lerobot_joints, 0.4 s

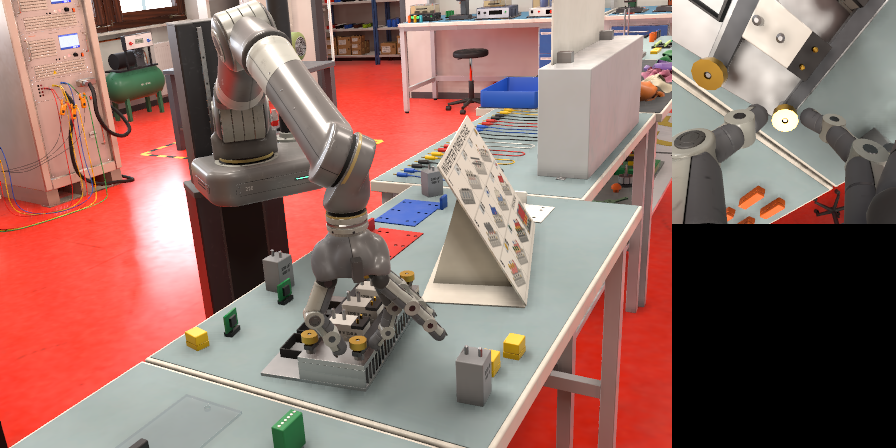R joints 13 55 15 65 -34 73 -93, 757 -64 78, 0 0 -100, 26 97 0, 33, tips 0 -29 176, 30 120 161, 0 27 178, -30 118 163. Torso joints 724. Base. Camera 1642 -448 606, -87 36 -34, 41 91 -8
{"j1.pos": 13.5, "j2.pos": 54.5, "j3.pos": 15.3, "j4.pos": 64.9, "j5.pos": -34.4, "j6.pos": 73.3, "j7.pos": -93.3, "grip.pos": 21, "thumb_x.pos": 0.0, "thumb_y.pos": -28.8, "thumb_z.pos": 175.7, "index_x.pos": 30.3, "index_y.pos": 120.2, "index_z.pos": 161.0, "middle_x.pos": 0.0, "middle_y.pos": 27.2, "middle_z.pos": 178.1, "ring_x.pos": -30.3, "ring_y.pos": 117.9, "ring_z.pos": 162.8, "t1.pos": 724.3, "forward.pos": 0.0, "left.pos": 0.0, "turn_left.pos": 0.0}

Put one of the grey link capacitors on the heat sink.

{"j1.pos": 13.4, "j2.pos": 53.3, "j3.pos": 15.5, "j4.pos": 64.6, "j5.pos": -34.7, "j6.pos": 74.8, "j7.pos": -94.6, "grip.pos": 34, "thumb_x.pos": 0.0, "thumb_y.pos": -40.0, "thumb_z.pos": 175.7, "index_x.pos": 30.3, "index_y.pos": 123.9, "index_z.pos": 157.8, "middle_x.pos": 0.0, "middle_y.pos": 37.2, "middle_z.pos": 178.1, "ring_x.pos": -30.3, "ring_y.pos": 124.4, "ring_z.pos": 157.5, "t1.pos": 724.5, "forward.pos": 0.0, "left.pos": 0.0, "turn_left.pos": 0.0}
